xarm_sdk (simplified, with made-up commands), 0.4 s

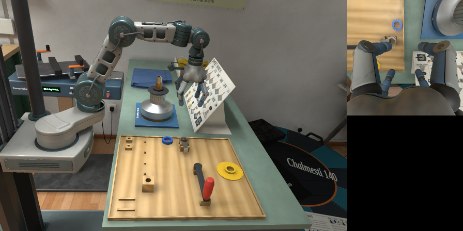R 582 149 1057, 0 0 -100, 70 71 0, 92, tips 0 -56 157, 55 0 158, 0 55 157, -55 0 158. Base. Camera 374 -851 1550, 13 86 -50, 99 -9 10
arm.set_servo_cartesian([581.8, 149.1, 1057.1, 180.0, -0.2, 135.4])
arm.set_gripper_position(490)
arm.move_thumb(0.0, -56.0, 157.3)
arm.move_index(55.3, 0.0, 157.6)
arm.move_middle(0.0, 55.5, 157.3)
arm.move_ring(-55.5, 0.0, 157.5)
base.move(0.0, 0.0, 0.0)

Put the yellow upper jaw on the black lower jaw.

arm.set_servo_cartesian([637.1, 68.5, 1012.5, 179.9, 0.1, 135.3])
arm.set_gripper_position(493)
arm.move_thumb(0.0, -56.3, 157.3)
arm.move_index(55.8, 0.0, 157.6)
arm.move_middle(0.0, 55.9, 157.3)
arm.move_ring(-55.9, 0.0, 157.6)
base.move(0.2, 0.0, 0.0)
